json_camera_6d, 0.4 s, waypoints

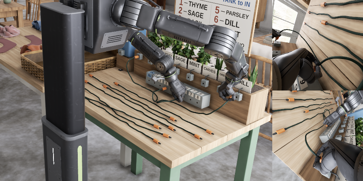R 413 48 1718, 40 82 41, -63 -8 77, 0, tips 13 32 90, 16 47 91, 6 37 53, -9 36 46, -18 35 43. L 202 47 1924, 10 66 75, -61 -55 57, 0, tips 14 -33 90, 16 -46 91, 5 -37 53, -8 -36 47, -18 -35 42. Base. Camera 826, 4 -92 -39
{"right": {"position": [0.413, 0.048, 1.718], "rotation": [-0.666, 0.572, -0.479, -0.627, -0.082, 0.775], "gripper": 0.000, "thumb": [0.013, 0.032, 0.090], "index": [0.016, 0.047, 0.091], "middle": [0.006, 0.037, 0.053], "ring": [-0.009, 0.036, 0.046], "little": [-0.018, 0.035, 0.043]}, "left": {"position": [0.202, 0.047, 1.924], "rotation": [-0.786, 0.510, -0.349, -0.611, -0.553, 0.566], "gripper": 0.000, "thumb": [0.014, -0.033, 0.090], "index": [0.016, -0.046, 0.091], "middle": [0.005, -0.037, 0.053], "ring": [-0.008, -0.036, 0.047], "little": [-0.018, -0.035, 0.042]}, "base": [0.000, 0.000, 0.000]}

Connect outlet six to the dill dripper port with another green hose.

{"right": {"position": [0.414, 0.048, 1.719], "rotation": [-0.666, 0.571, -0.480, -0.627, -0.081, 0.775], "gripper": 0.000, "thumb": [0.016, 0.043, 0.084], "index": [0.018, 0.037, 0.085], "middle": [0.006, 0.037, 0.053], "ring": [-0.009, 0.037, 0.047], "little": [-0.018, 0.035, 0.043]}, "left": {"position": [0.202, 0.048, 1.925], "rotation": [-0.785, 0.511, -0.349, -0.612, -0.553, 0.566], "gripper": 0.000, "thumb": [0.016, -0.043, 0.084], "index": [0.018, -0.036, 0.085], "middle": [0.005, -0.038, 0.052], "ring": [-0.009, -0.037, 0.046], "little": [-0.018, -0.035, 0.043]}, "base": [0.000, 0.000, 0.000]}
